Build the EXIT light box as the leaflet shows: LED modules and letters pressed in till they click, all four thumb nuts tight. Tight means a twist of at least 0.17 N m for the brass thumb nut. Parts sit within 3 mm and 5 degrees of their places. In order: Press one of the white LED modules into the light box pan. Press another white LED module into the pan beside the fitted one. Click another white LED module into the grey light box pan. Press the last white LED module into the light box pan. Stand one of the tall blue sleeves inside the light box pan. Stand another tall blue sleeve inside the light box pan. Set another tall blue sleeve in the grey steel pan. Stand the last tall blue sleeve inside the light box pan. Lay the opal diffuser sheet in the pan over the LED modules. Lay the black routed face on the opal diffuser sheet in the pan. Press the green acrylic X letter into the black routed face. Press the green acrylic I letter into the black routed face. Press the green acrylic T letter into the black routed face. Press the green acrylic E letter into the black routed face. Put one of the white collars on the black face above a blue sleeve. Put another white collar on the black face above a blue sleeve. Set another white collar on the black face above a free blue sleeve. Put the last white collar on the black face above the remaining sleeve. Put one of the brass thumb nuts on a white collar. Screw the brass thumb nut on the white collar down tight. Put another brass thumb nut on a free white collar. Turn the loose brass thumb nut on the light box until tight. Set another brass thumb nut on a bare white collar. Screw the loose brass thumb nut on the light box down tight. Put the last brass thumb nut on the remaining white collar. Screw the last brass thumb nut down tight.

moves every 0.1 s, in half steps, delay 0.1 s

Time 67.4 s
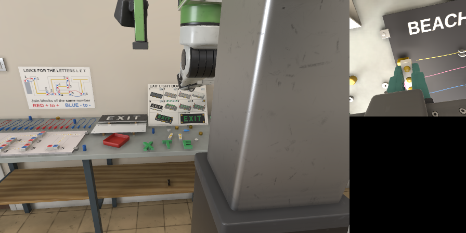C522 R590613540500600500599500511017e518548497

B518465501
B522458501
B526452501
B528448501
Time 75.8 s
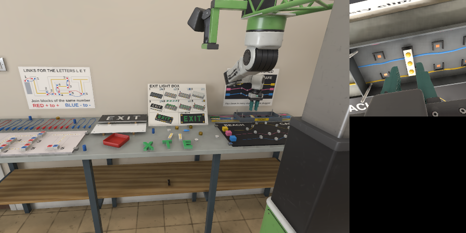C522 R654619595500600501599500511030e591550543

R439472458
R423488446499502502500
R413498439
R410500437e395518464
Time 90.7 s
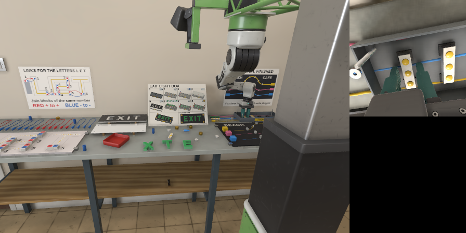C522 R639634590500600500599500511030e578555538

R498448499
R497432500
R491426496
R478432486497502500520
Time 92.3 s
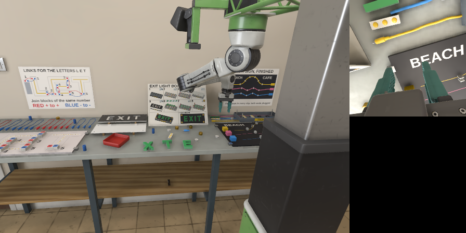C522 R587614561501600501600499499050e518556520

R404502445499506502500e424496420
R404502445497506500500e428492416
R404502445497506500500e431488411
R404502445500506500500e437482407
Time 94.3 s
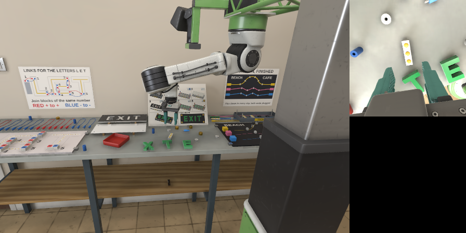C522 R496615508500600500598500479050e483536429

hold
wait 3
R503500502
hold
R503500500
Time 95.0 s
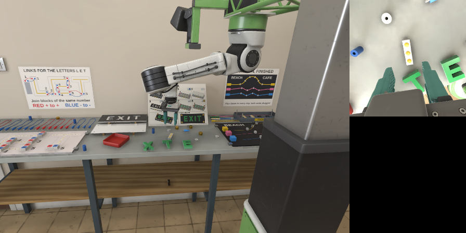C522 R497615508500600500598500479050e483536429

hold
hold
R500510500500502500486
R500522500
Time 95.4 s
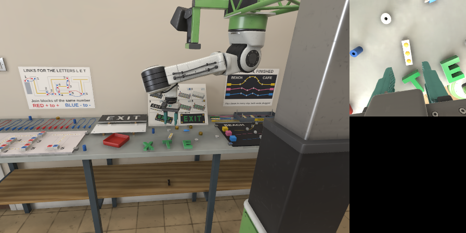C522 R497615508500600500598500479050e483536429

R502538501e501514508
R502552501499502502500
R500560500
R500560500500502500500
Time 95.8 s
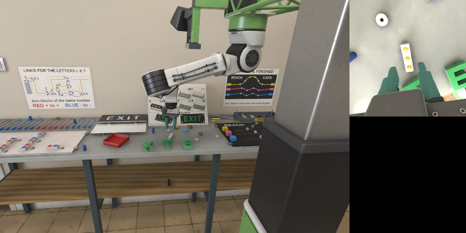C522 R497625508500600500597500477036e484539430

R500552500
R502542501
R500528500
R500516500
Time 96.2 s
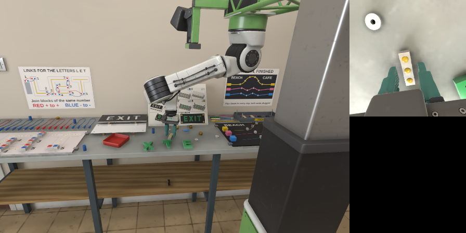C522 R497635508500600500597500477036e486546432

hold
hold
R500500500500500500464
hold
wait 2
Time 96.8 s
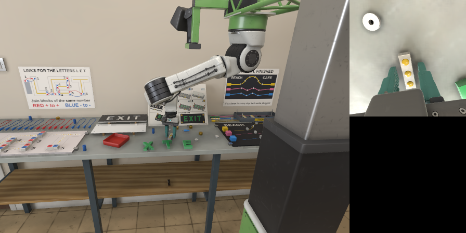C522 R497637508500600500597500477036e486547432

hold
hold
hold
hold
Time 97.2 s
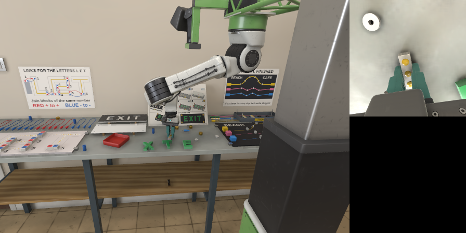C522 R497637508500600500597500477017e486547432

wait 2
R500488500
R500474500
R500452500
R500434500
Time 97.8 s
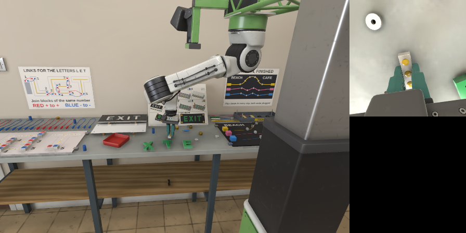C522 R497633508500600500597500477017e486546432

R504424501
R511424505500498500500e487456501
R527440517500496500500
R548458530500494500500
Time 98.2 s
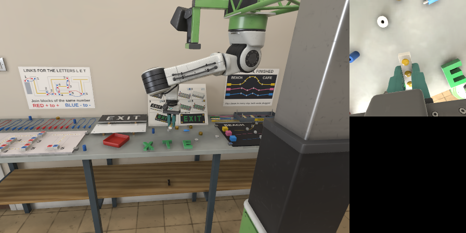C522 R498619509500600500597500477017e483538430

R569478545500490500500
R583492553500488500500
R591498559500486500500
R591500559500486500500e502528596
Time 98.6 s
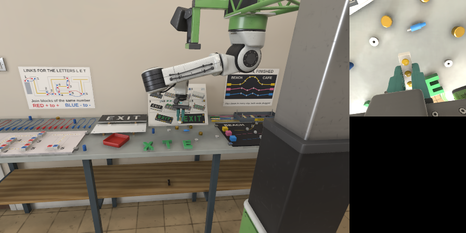C522 R514613519500600500599500485017e481539442

R591500559500488500500e507526599
R591500559501488498500e516530601
R591500559501486498500e523532601
R591498559500486500500
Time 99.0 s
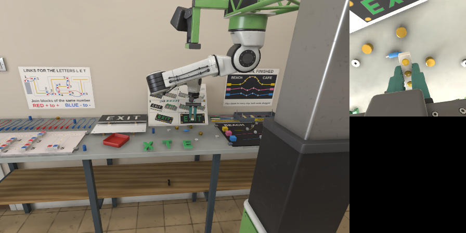C522 R533613532500600500600500495017e483545463

R592500557500486500500
R591500559500486500500
R584500554502488501500
R575500547503490500500e544510579
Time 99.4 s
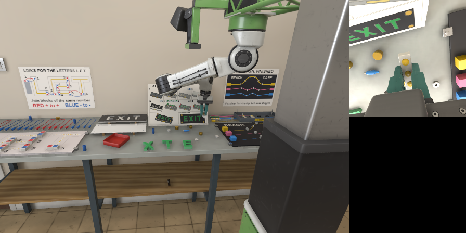C522 R553613544500600499600500506017e491552486

R556498536501492498500e533506556
R535498523
R517498510500498500500
hold
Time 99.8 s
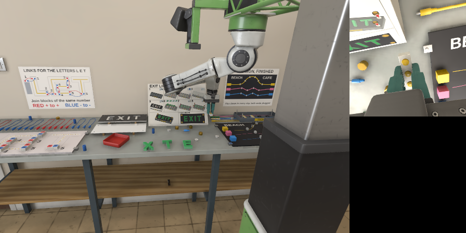C522 R563613551500600500599500510017e499554499

hold
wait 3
R498500499
hold
hold
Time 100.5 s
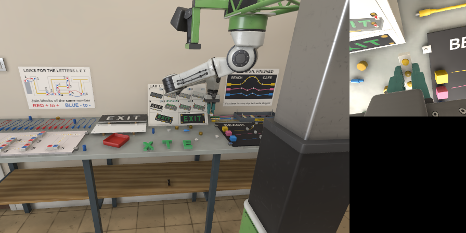C522 R563613551500600500599500511017e499554499

hold
B500498500
B500493500
B500485500
B500477500
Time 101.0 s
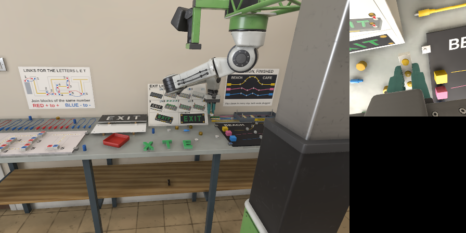C522 R564613551500600500599500511017e500554499

B500470500
B500463500
B500457500
B500451500
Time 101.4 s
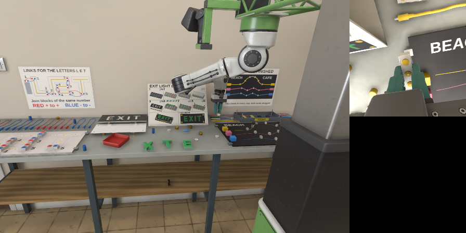C522 R578613553500600500599500511017e514554501

B500446500
B500442500
B500439500
B500437500
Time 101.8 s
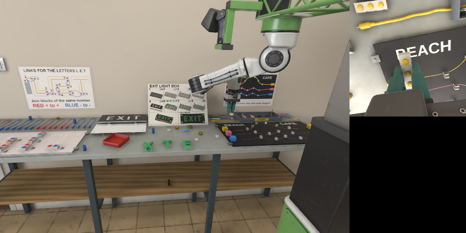C522 R601613555500600500599500511017e537554504

B500436500
B500436500
B500437500
B500440500
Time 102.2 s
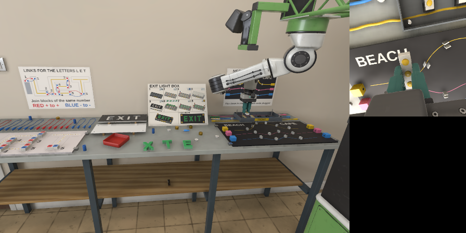C522 R630613559500600500599500511017e565554507

B500443500
B500447500
B500452500
B500458500
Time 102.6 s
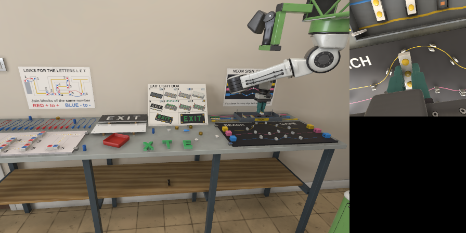C522 R652613561500600500599500511017e591554510

B500464500
B500471500
B500479500
B500487500
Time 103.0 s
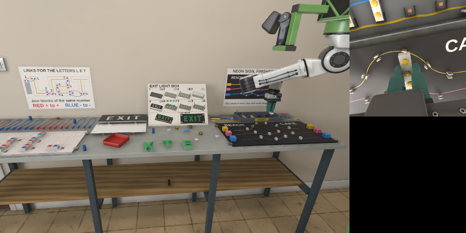C522 R671613563500600500599500511017e607554512

hold
hold
hold
hold
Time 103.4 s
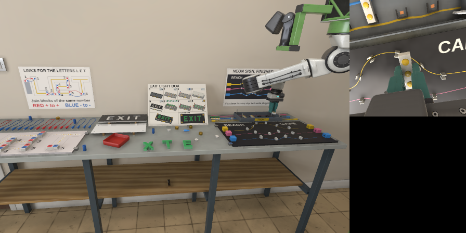C522 R674613564500600500599500511017e610554512

R499500512
R498500530
R497498555
R496498576
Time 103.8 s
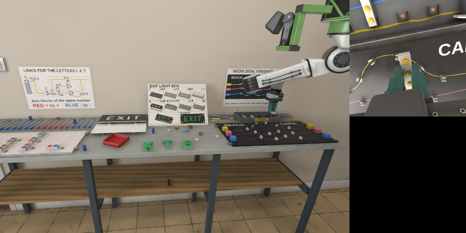C522 R674613567500600500599500511017e611554514

R494500590
R493502594e534484552
R496512581e533486546
R497524562
